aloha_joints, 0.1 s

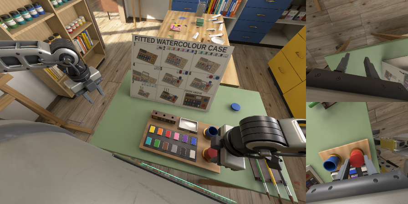R joints 87 47 -119 138 -116 72 5, 253 -156 71, 0 0 -100, -100 -2 0, 42. L joints 67 90 -85 127 -101 76 -71, 300 360 111, 0 0 -100, 94 -34 0, 44. Torso joints 467. Base. Head 20 56. Camera 107 24 508, 53 19 -83, 34 -94 0
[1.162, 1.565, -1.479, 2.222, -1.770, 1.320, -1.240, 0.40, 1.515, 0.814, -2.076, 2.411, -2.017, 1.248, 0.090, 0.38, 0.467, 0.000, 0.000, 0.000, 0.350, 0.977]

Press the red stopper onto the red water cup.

[1.164, 1.565, -1.477, 2.222, -1.768, 1.323, -1.240, 0.40, 1.514, 0.817, -2.077, 2.412, -2.022, 1.249, 0.090, 0.29, 0.467, 0.000, 0.000, 0.000, 0.347, 0.976]
